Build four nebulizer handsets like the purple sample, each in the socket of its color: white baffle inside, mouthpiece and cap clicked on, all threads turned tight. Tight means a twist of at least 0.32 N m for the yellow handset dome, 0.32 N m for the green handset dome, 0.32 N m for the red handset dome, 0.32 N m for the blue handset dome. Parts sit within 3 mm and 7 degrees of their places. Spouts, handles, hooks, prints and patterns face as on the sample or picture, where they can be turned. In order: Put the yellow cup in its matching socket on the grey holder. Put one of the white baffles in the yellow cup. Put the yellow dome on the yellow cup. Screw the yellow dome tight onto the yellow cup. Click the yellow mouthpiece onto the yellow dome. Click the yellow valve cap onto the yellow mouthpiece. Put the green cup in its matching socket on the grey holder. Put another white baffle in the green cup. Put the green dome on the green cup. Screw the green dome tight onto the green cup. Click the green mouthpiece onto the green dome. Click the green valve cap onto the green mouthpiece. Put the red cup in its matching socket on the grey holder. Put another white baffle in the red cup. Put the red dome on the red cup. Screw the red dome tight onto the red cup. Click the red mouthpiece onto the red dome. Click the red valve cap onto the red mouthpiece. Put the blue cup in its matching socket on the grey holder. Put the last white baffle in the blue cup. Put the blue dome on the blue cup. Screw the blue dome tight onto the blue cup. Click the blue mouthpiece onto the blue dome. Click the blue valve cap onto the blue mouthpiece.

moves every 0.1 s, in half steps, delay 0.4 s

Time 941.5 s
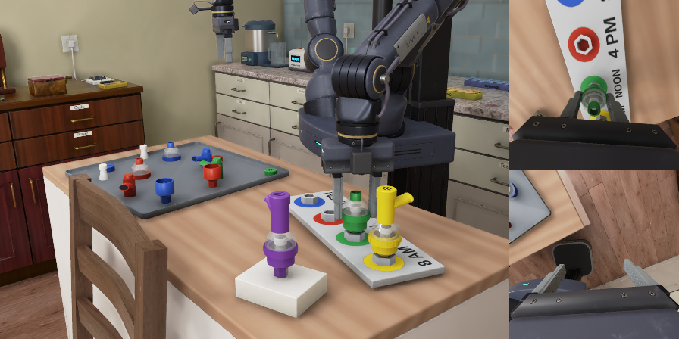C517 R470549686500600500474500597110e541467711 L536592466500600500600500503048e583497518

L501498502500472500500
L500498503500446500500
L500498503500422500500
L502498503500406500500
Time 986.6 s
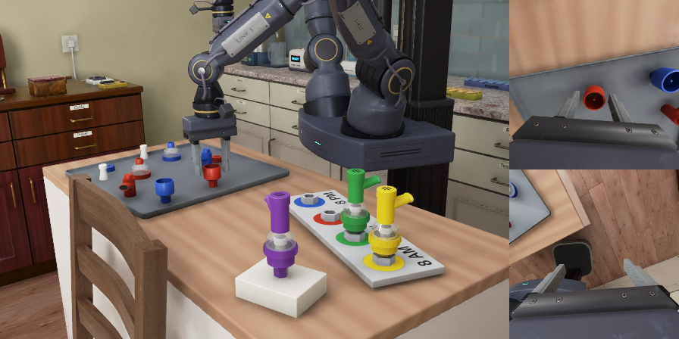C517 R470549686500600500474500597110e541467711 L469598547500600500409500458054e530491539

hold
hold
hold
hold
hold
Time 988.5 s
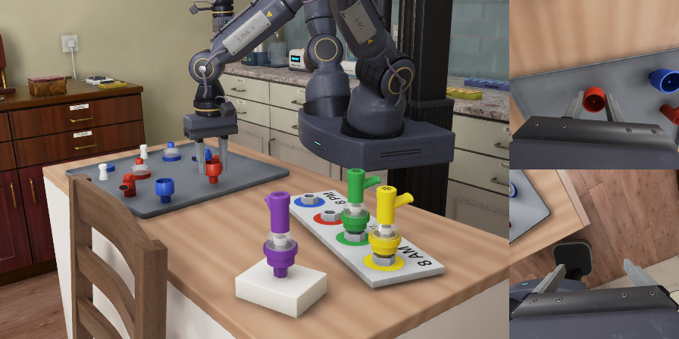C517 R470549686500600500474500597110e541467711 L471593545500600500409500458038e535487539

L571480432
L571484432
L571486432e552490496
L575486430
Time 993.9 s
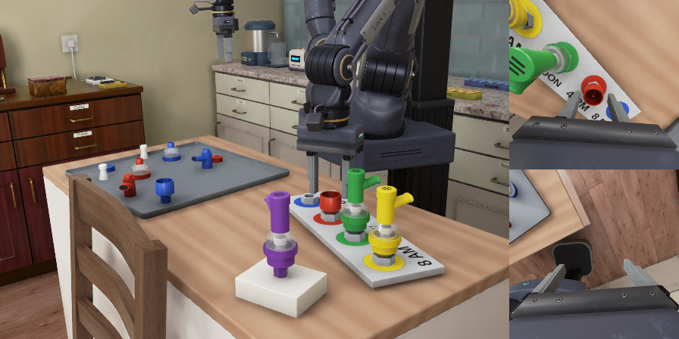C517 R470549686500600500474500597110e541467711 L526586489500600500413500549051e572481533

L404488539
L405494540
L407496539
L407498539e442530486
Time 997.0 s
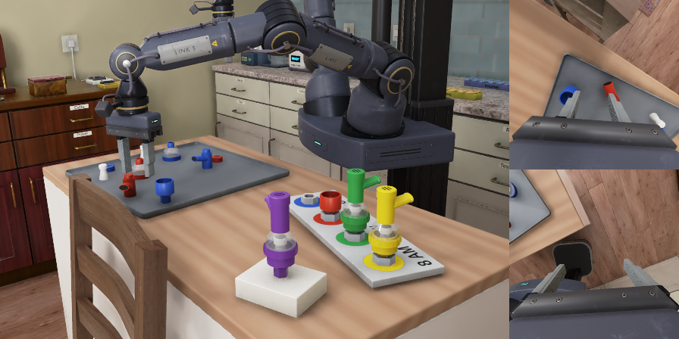C517 R470549686500600500474500597110e541467711 L432589526500600500413500548051e508517540

B515462499
B519453499
B521448499
B522445499
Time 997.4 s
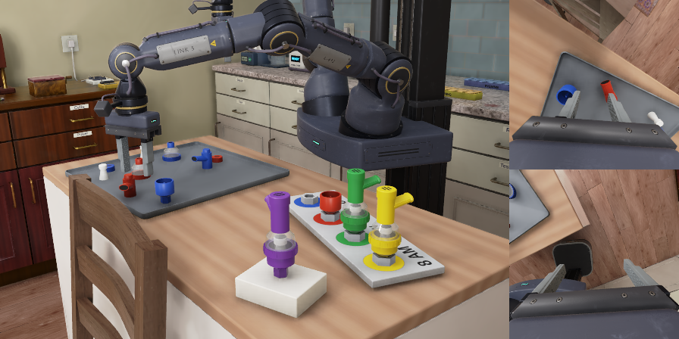C517 R467549690500600500474499597110e537467716 L429589530500600500413500548051e505517545

B521448499
B519452499
B516461499
B511472499
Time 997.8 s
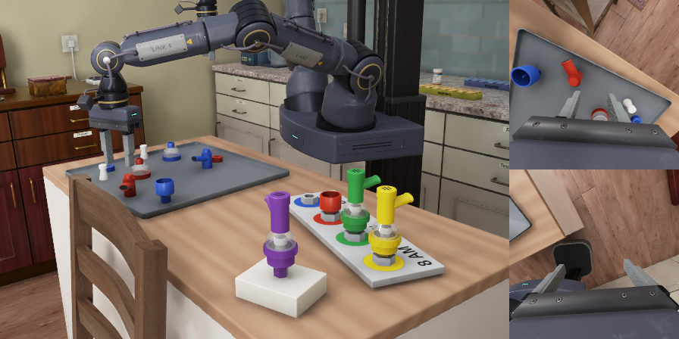C517 R452550711500600500474500597110e523467735 L413589551500600500413500549051e490517564

B506485499
hold
hold
hold
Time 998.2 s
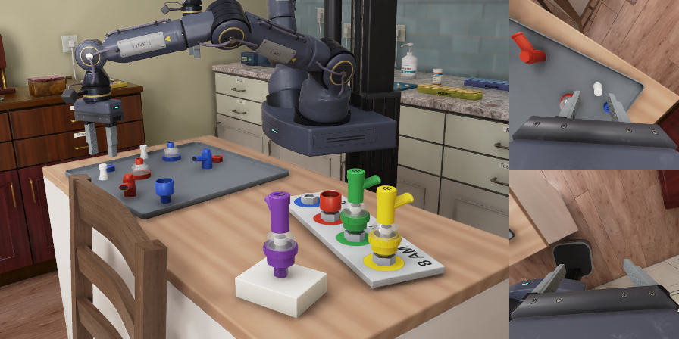C517 R441550727500600500475500597110e512467751 L402589567500600500413500549051e478517580

hold
hold
hold
hold
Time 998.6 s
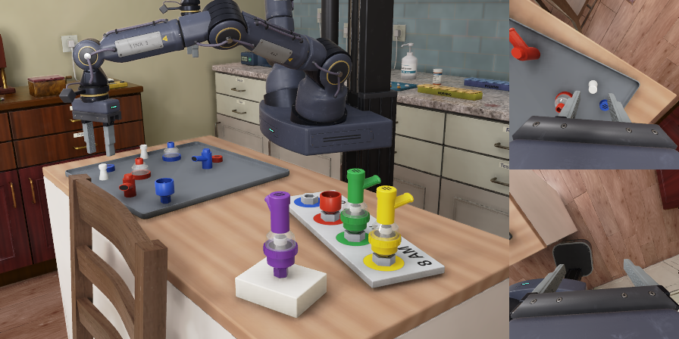C517 R441549727500600500475500597110e512467751 L401589567500600500413500549051e478517581

L505506496500500500481
L507516492
L507526492
L503530498
L502528499
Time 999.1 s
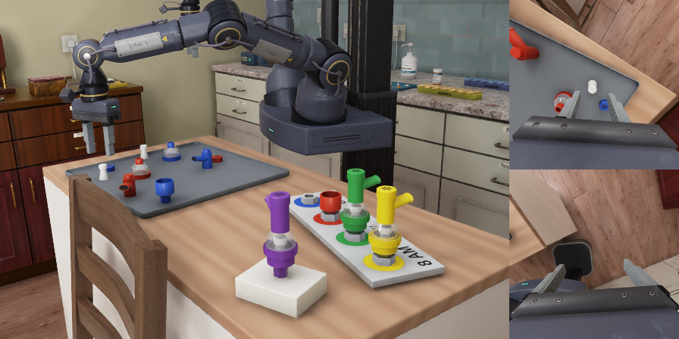C517 R440549727500600500475500597110e512467751 L401589567500600500413500549051e478517581

L503522500
L503512500
L501504502
hold
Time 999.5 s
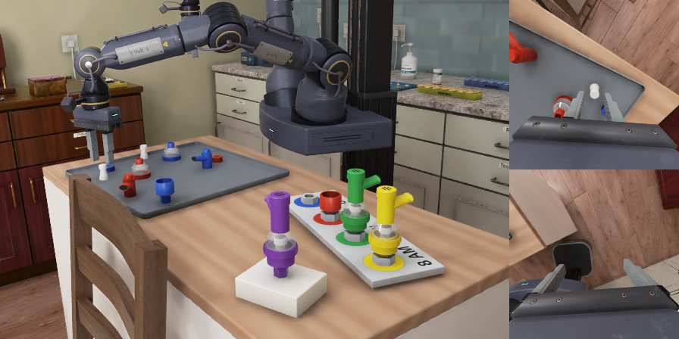C517 R440549727500600500475500597110e512467752 L402596566500600500413500549032e477520579

hold
L503498500500500500483
hold
hold
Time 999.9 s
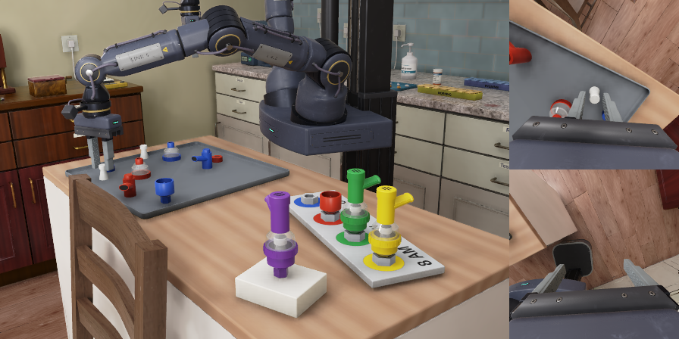C517 R440549727500600500475500597110e512467751 L402598566500600500413500549032e477521579

hold
L501498502
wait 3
L508480497500500500497
L518464491
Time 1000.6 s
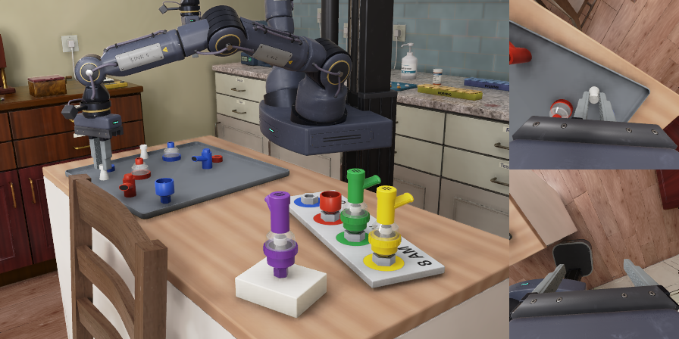C517 R440549727500600500475500597110e512467751 L402598566500600500413500549018e477521579

L542456476
L567458459
L583464450
L590470447
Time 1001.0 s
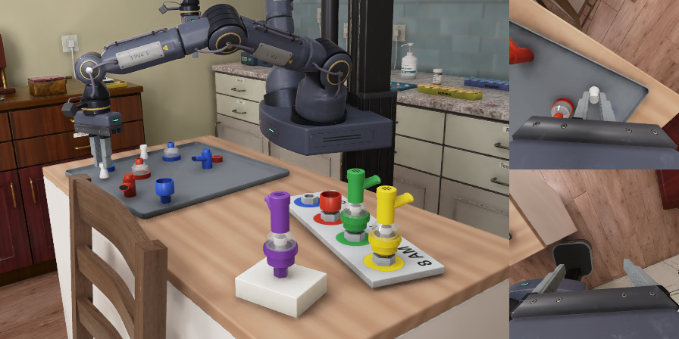C517 R440549727500600500475500597110e512467751 L403594565500600500413500549018e479518579

L589476448
L590476447e575462471
L592478446
L589480448
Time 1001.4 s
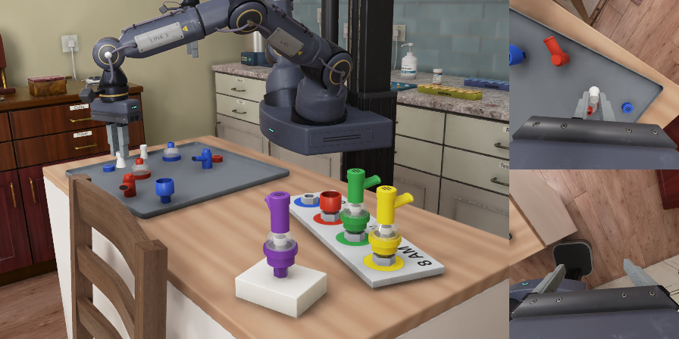C517 R441549727500600500475500597110e512467751 L420587555500600500413500549018e493505571

L590482447
L590482447
L592484446
L590484447
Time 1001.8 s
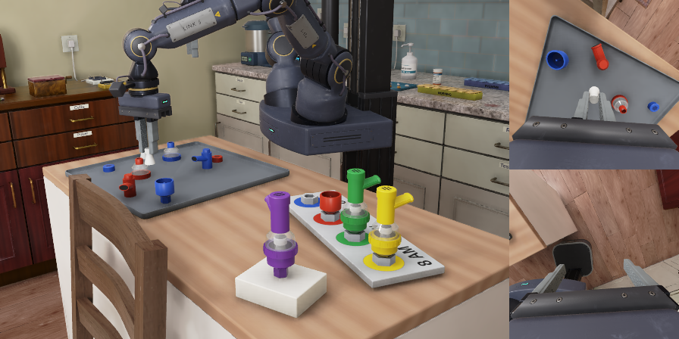C517 R441549727500600500475500597110e511467751 L439582543500600500413500549018e509497566

L592484446
L592484446
L592486446
L592486446
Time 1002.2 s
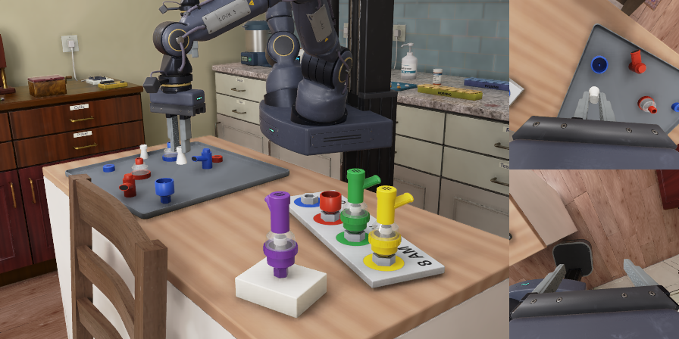C517 R441549727500600500475500597110e511467751 L459579531500600500413500549018e523491566

L590488447e544496499
L590488447
L590490447
L592490446
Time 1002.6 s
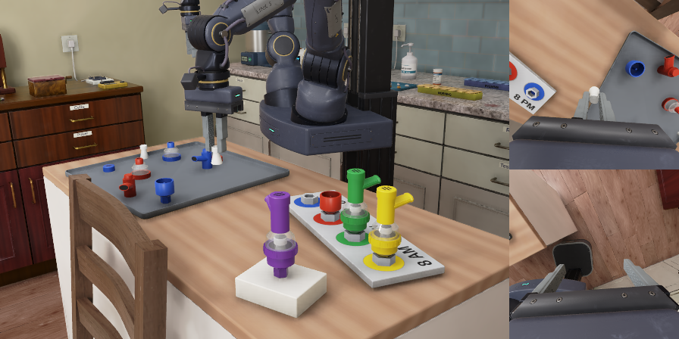C517 R441549727500600500475500597110e511467751 L479576519500600500413500549018e533487566

L592494446
L589496448
L593500447
L591504448
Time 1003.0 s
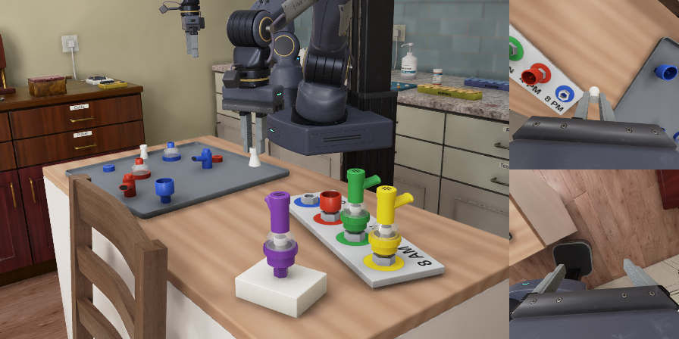C517 R441549727500600500475500597110e511467751 L499574506500600500413500549018e541487566

L582512453
L564520462
L542526476
L523526488
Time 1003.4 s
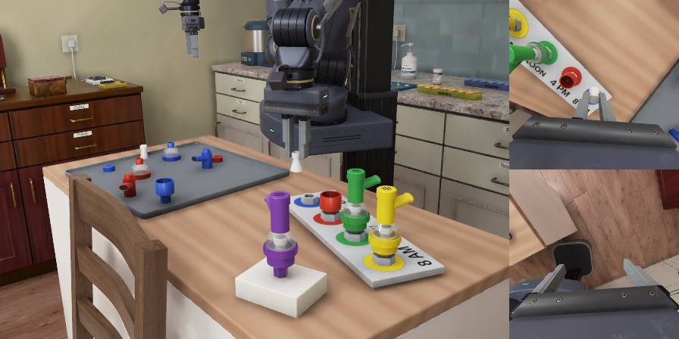C517 R440549727500600500475500597110e511467751 L519575494500600500413500549018e547491563

L509514498
hold
hold
L501498502
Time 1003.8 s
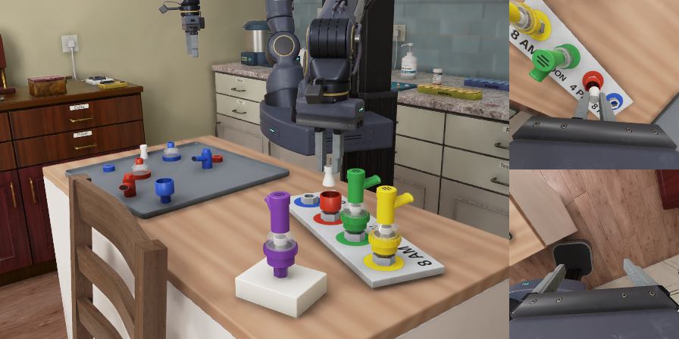C517 R441549727500600500475500597110e511467751 L528580488500600501413500549018e549496559

L501502502
L500514503
L500524503e507510492
L500528503
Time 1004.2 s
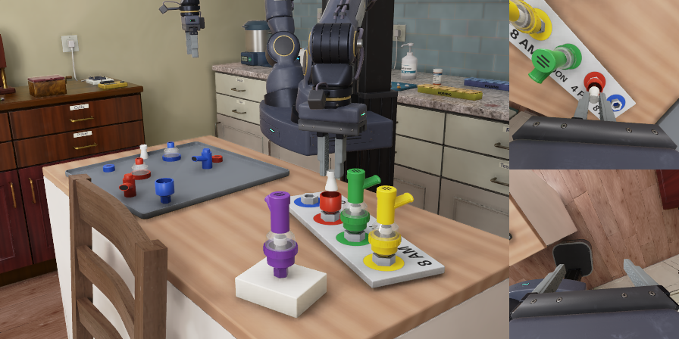C517 R441549727500600500475500597110e511467751 L529581488500600500413500549018e550496559

L501526502
L500520503
L500512503
L501506502
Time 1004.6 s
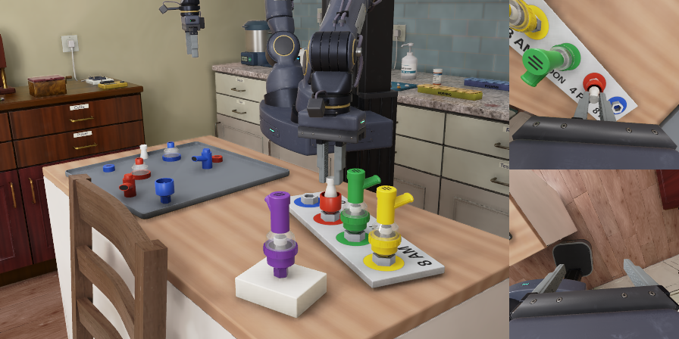C517 R441549727500600500475500597110e511467751 L528586488500600500413500549018e550498557

hold
hold
L501500502500500500512
hold
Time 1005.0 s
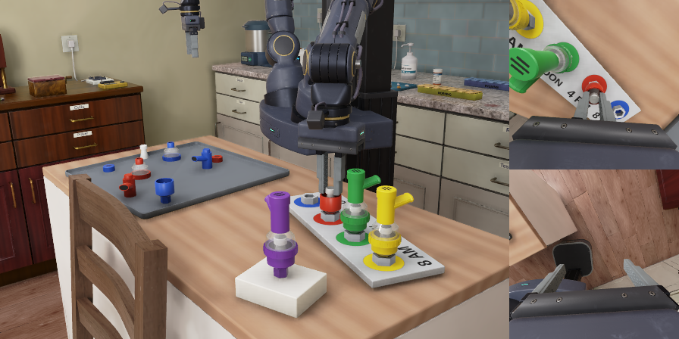C517 R441549727500600500475500597110e511467751 L528589488500600500413500549018e550499556

hold
hold
hold
hold
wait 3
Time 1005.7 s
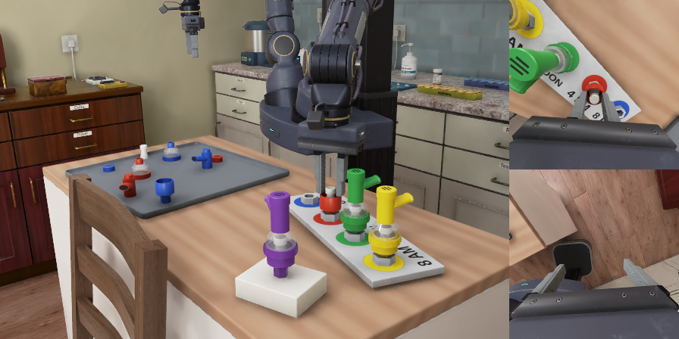C517 R441549727500600500475500597110e511467751 L528589488500600500413500549030e550499556

hold
L501496504
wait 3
L498480504500500500532
L492462509500498500500
L471448525498494501500
L451446542500490500500
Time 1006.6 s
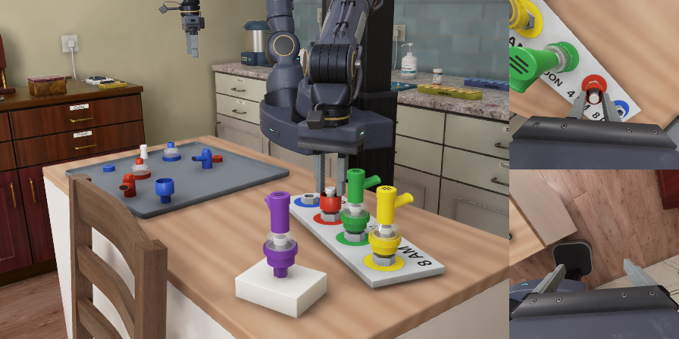C517 R441549727500600500475500597110e511467751 L528589488500600500413500549030e550499556

L434454555500486500500
L425470559500482500500
L420480563500478500500
L421488565501476502500
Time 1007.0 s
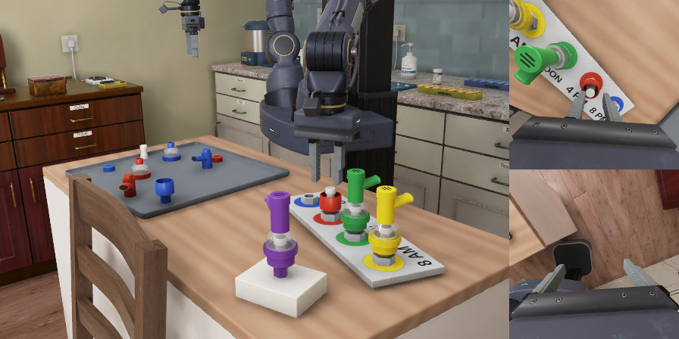C517 R441549727500600500475500597110e511467751 L524581492500600500411500546047e548492561

L419492566501476502500
L418494564500474500500e480490513
L418496564500474500500
L420498563500476500500
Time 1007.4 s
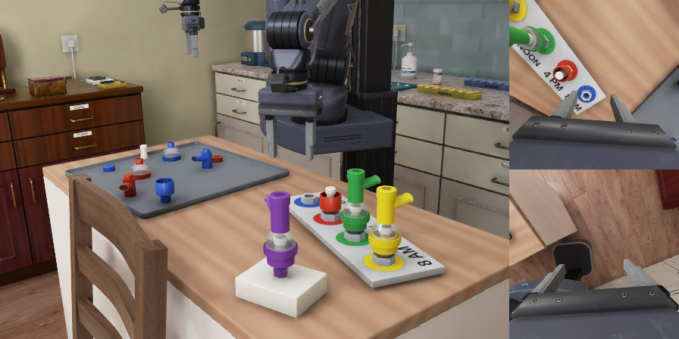C517 R440549727500600500475500597110e511467751 L507575505500600500406500533062e543485568

L418500567501474502500
L419502566501474502500
L418504564500476500500
L418504564500474500500
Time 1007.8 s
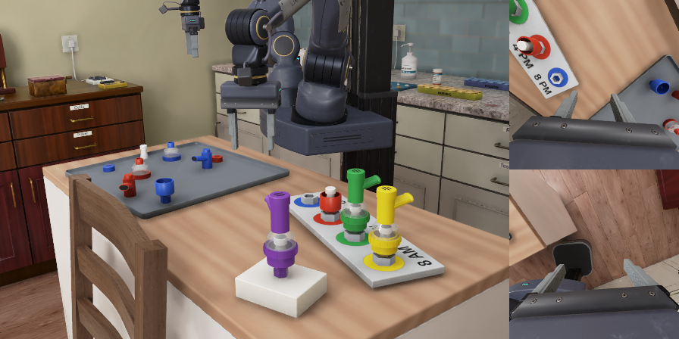C517 R440549727500600500475500597110e511467751 L489574518500600500401500514062e537483570

L421504565501474502500
L421506565500476503500
L418508564498476501500
L420510563500474500500e446520501
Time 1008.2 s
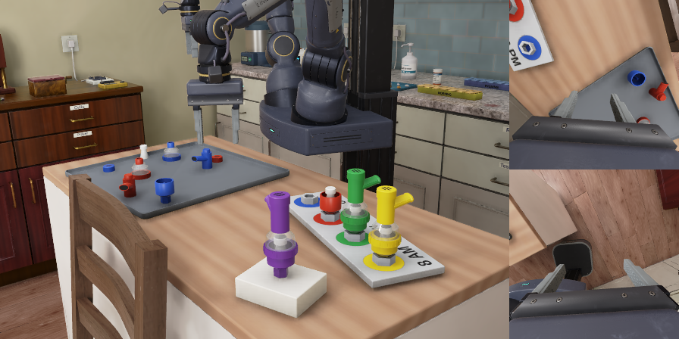C517 R440549727500600500475500597110e511467751 L470575533501600500400501495062e528484571

L420512563500474500500
L418514564501474502500
L420516563501476502500
L423522561500478500500
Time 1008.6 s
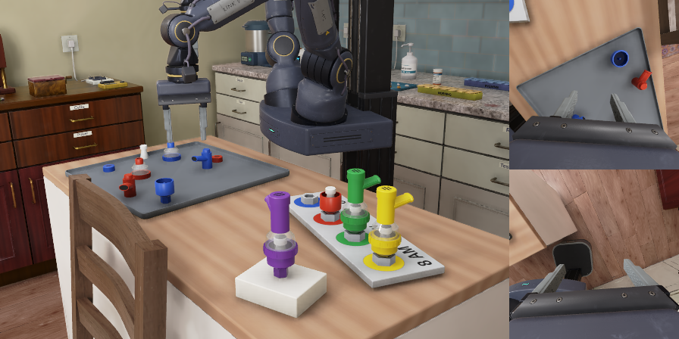C517 R440549727500600500475500597110e511467751 L452577546500600500403500476062e517487572

L434530552500482500500
L449534541498486501500
L469532526500492503500
L487526512501496502500
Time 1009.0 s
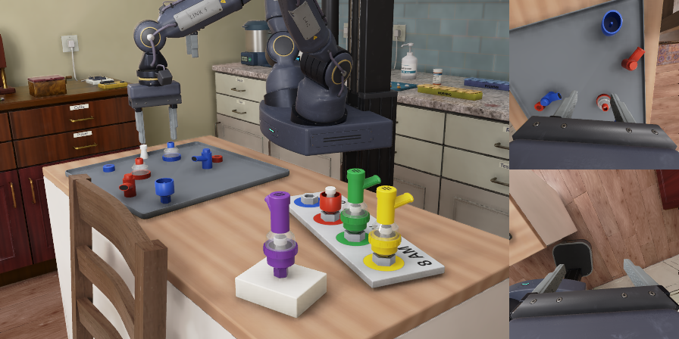C517 R440549727500600500475500597110e511467751 L434581560500600500409500458062e502492575

L496514505
hold
hold
L503498500
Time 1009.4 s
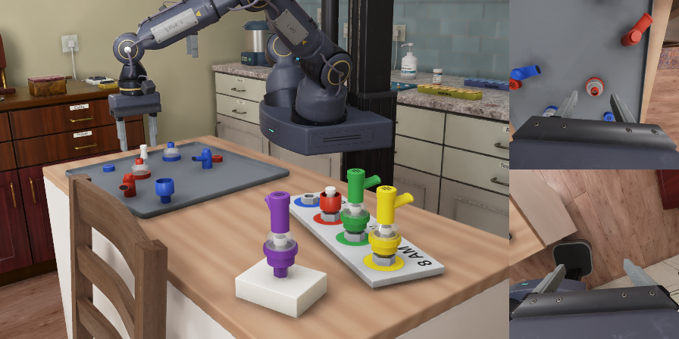C517 R440549727500600500475500597110e512467751 L424588568500600500413500450062e494497577

hold
hold
L502500499
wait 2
L503498500
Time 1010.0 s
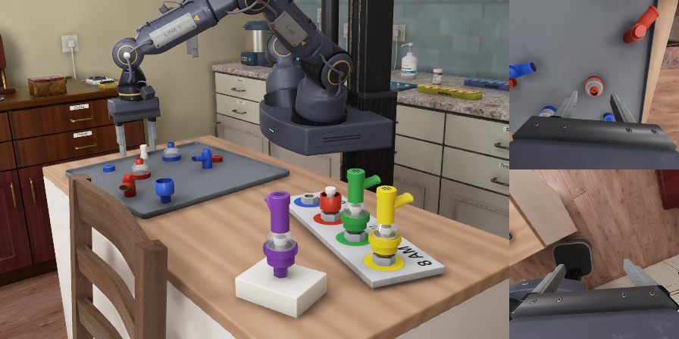C517 R440549727500600500475500597110e511467751 L423590568500600500414500450062e494497577

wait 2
L503522500
L503546500e489522488
L503556500e486528488
L503552500e486526491
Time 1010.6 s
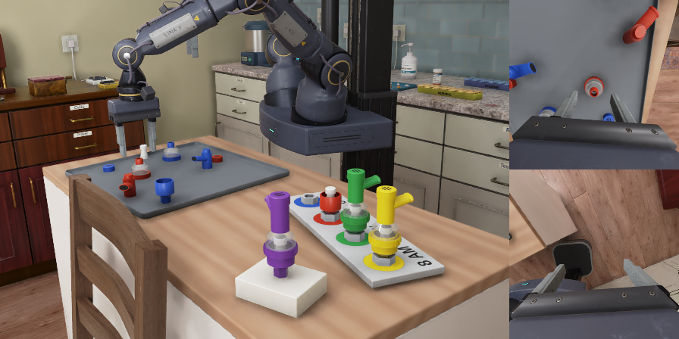C517 R440549727500600500475500597110e511467751 L423590568500600500414500450062e494497577

L503538500e488520494
L501522502
L503510500
hold
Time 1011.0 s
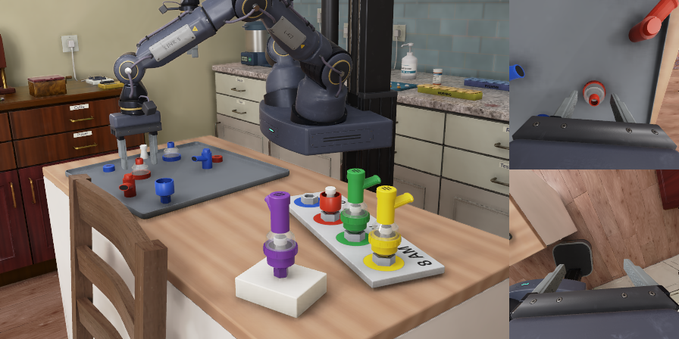C517 R440549727500600500475500597110e511467751 L424601568500600500414500450062e491503575

hold
hold
L501498502500498500481
hold
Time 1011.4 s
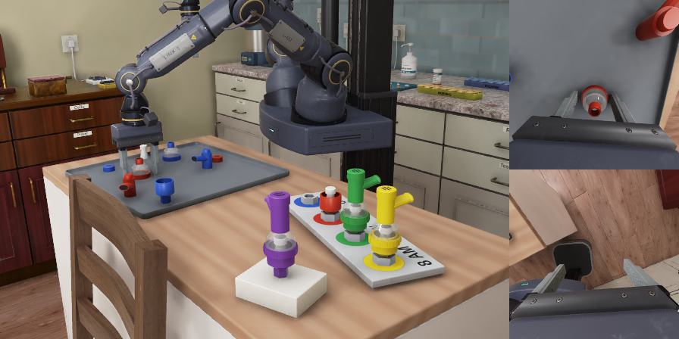C517 R440549727500600500475500597110e511467751 L424604568500600500414500450062e490504575

hold
hold
hold
hold
hold
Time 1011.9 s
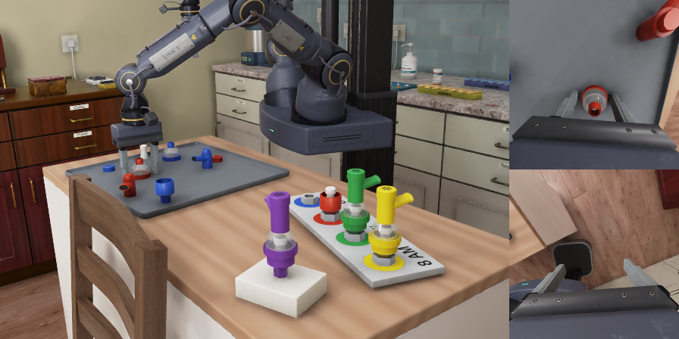C517 R440549727500600500475500597110e511467751 L424604568500600500414500449049e490504575

L500498500500500500494
hold
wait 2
L508480497
L517462490498498501500
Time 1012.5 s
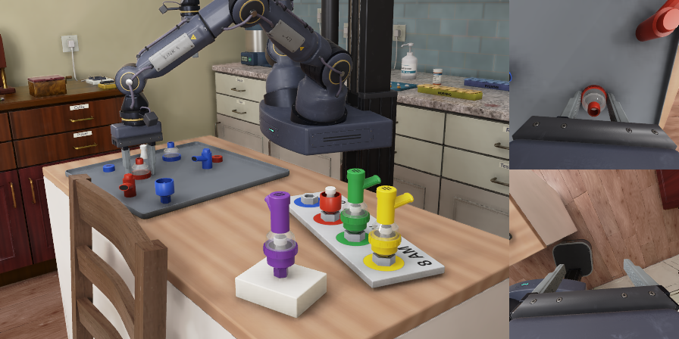C517 R440549727500600500475500597110e511467751 L423604568500600500414500449047e490504575

L543454470500490500500
L568454451500482500500
L581460441500474500500
L586466438500466500500
L586470435500460500500e564470489
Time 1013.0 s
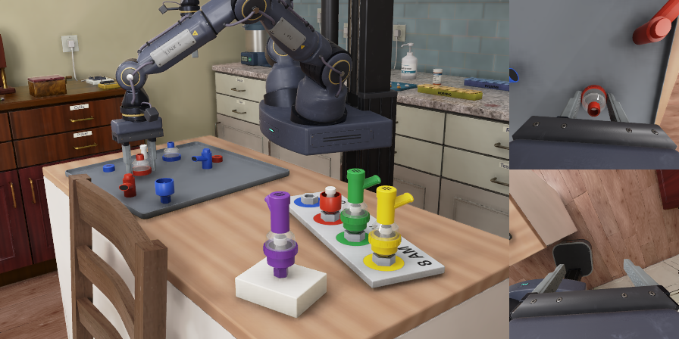C517 R440549727500600500475500597110e511467751 L426599566500600500415500448047e495499574

L585474436502458499500
L591476434502456499500
L587476436500456500500
L589476435499456498500
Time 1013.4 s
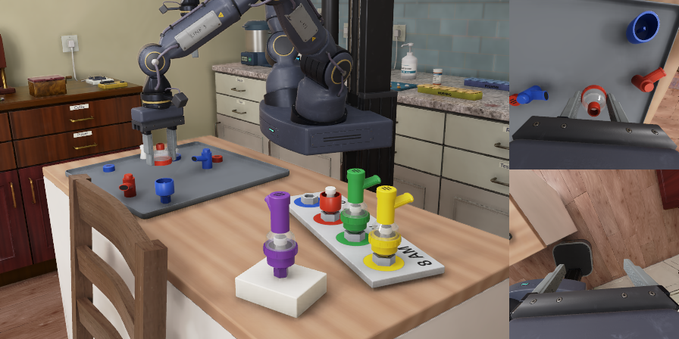C517 R441549727500600500475500597110e511467751 L444591553499600500429499430047e510490572

L589478435499456498500
L589480435500456500500
L587480436500458500500
L588482434500456500500
